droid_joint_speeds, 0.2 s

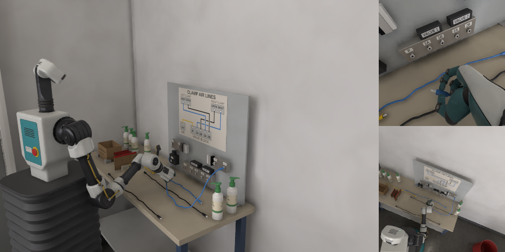R joints 7 9 108 4 -71 80, 522 -260 66, 46 54 -71, 52 -81 -27, 0, tips 17 36 107, 23 57 108, 6 45 62, -10 43 55, -22 42 50. Torso joints 401. Base. Camera -758 -1304 809, 80 55 -26, 56 -83 0

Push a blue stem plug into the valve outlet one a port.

[0.32, -0.19, -0.43, -0.58, -0.15, 0.57, 1.00, 0.000, 0.000, 0.000, 0.000, 0.000, 0.000, 0.000, 0.000, 0.000, 0.000, 0.000, 0.000, 0.000, 0.000, 0.000, 0.000, 0.000, 0.000, 0.00]
